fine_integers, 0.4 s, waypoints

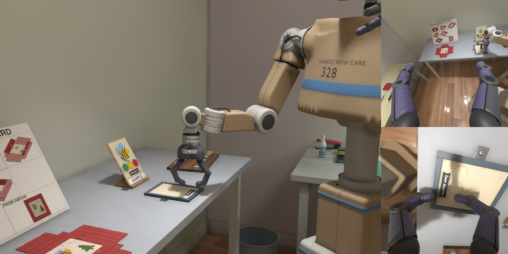R 424 -336 28, 3 3 -100, 69 -72 0, 36, tips 0 -26 130, 0 26 131. L 347 238 537, 67 -58 -46, -71 -67 -21, 126, tips 0 75 146, 0 -74 147. Base. Camera 1108 801 484, -51 -84 -19, -86 52 0
42439,-33585,2811,-29017,-11701,-626,3558,0,-2625,13015,0,2594,13054,34710,23765,53686,22232,-11411,14751,12610,0,7457,14601,0,-7409,14653,0,0,0

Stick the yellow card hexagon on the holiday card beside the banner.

37934,-38535,4792,-27771,-18836,-2144,3503,0,-2702,13023,0,2596,13057,34684,23750,53691,22236,-11420,14763,12610,0,7458,14600,0,-7410,14652,-5,9,4
